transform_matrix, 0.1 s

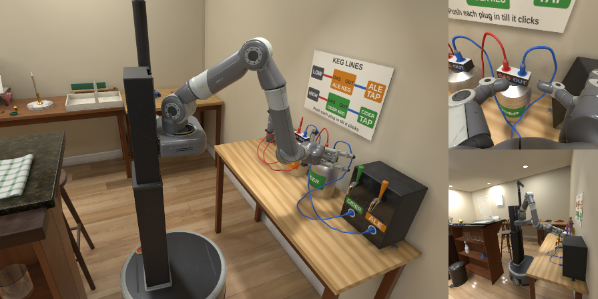R 697 -189 1027, 91 32 -26, 33 -94 2, 51, tips 0 -38 160, 30 125 157, 0 36 161, -30 124 157. Base. Camera -102 -1112 1610, 28 84 -47, 95 -30 4
matrix: 0.238 0.332 0.913 0.697 0.106 -0.943 0.315 -0.189 0.966 0.022 -0.259 1.027; gripper: 0.051; thumb: 0.000 -0.038 0.160; index: 0.030 0.125 0.157; middle: 0.000 0.036 0.161; ring: -0.030 0.124 0.157
base: 0.000 0.000 0.000

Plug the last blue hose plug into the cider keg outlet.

matrix: 0.299 0.287 0.910 0.653 0.098 -0.958 0.269 -0.204 0.949 0.009 -0.314 1.029; gripper: 0.050; thumb: 0.000 -0.038 0.159
